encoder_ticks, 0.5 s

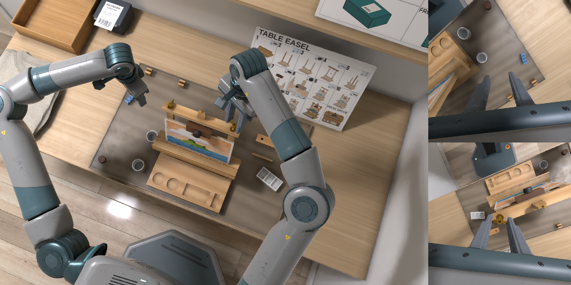R joints 124 9 -103 65 -47 106 -98, 596 -27 373, -21 -2 -98, 42 90 -11, 34. L joints 117 50 -102 100 108 -95 -154, 588 313 236, 0 0 -100, 41 91 0, 44. Torso joints 614. Camera 235 -135 1455, 25 12 -96, 43 -90 0
3460,2152,874,2785,1512,3252,932,34,3374,2614,886,3189,3276,966,290,44,614

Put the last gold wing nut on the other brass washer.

3453,2162,874,2815,1508,3234,946,0,3374,2614,886,3189,3276,966,291,44,614
